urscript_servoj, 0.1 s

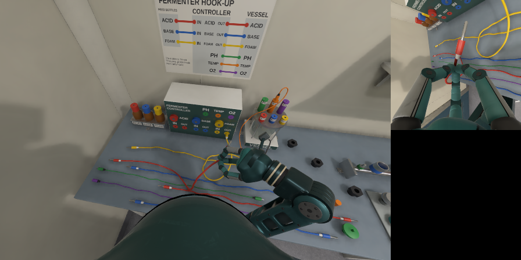R joints 69 18 140 108 -102 168, 325 -95 245, 46 55 -70, -60 -40 -70, 1, tips 0 -11 154, 6 4 154, -8 4 153. Torso joints 657. Base. Camera 105 -1 695, 61 -1 -79, -1 -100 0
servoj([1.2000, 0.3111, 2.4517, 1.8853, -1.7888, 2.9271])
rq_move(253)
set_thumb([0.000, -0.011, 0.154])
set_index([0.006, 0.004, 0.154])
set_middle([-0.008, 0.004, 0.153])
set_torso([0.657])
set_base([0.000, 0.000, 0.0000])

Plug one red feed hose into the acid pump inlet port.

servoj([1.1085, 0.1813, 2.5076, 1.9017, -1.6955, 2.8358])
rq_move(212)
set_thumb([0.000, 0.014, 0.138])
set_index([-0.023, -0.013, 0.130])
set_middle([0.019, -0.011, 0.131])
set_base([0.000, 0.000, 0.0006])
